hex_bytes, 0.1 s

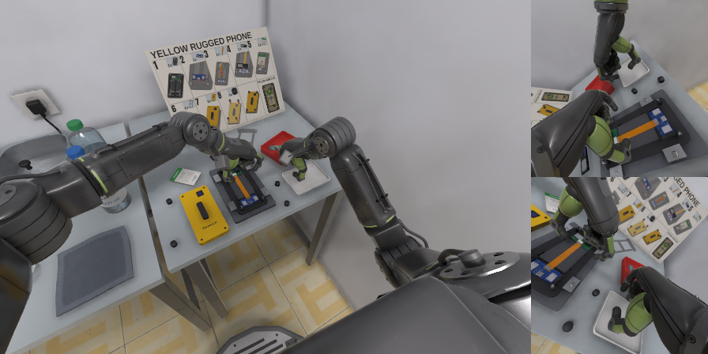R 73 494 449, 0 100 0, -49 0 87, 18, tips 17 23 107, 17 70 108, 6 43 74, -10 40 66, -21 39 60. L -61 491 434, 0 100 0, -83 0 -55, 38, tips 15 -10 114, 15 -84 116, 7 -44 74, -10 -40 66, -21 -39 59. Base. Head -23 49. Camera 536, 0 76 66, 100 0 0

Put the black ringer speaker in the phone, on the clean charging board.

8828CE7FF7EA8147BECF480080080080080080080080080080080080080080080076B8917FC7FF801737994800800800800800800800800800800800800800800800800800800800800
